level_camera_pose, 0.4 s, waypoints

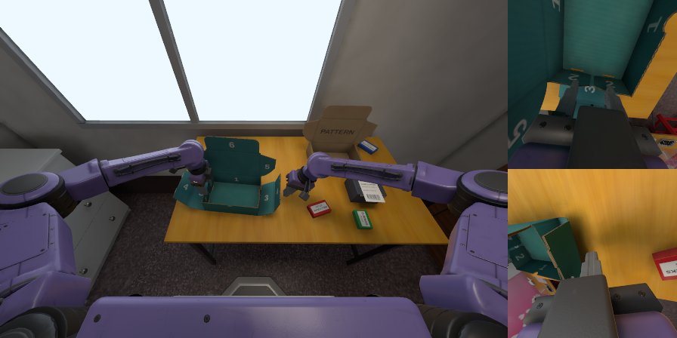R 136 621 363, -39 92 3, 92 39 -8, 0. L -207 615 392, 0 100 2, -9 2 -100, 50. Base. Head 0 52. Camera 1456, 0 79 62, 100 0 0
R534655341461592503592539492000 L448654348500600502491502400050 B500500500 E500500

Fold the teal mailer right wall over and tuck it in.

R531664341457590503590543492000 L448657348500600500491500400052
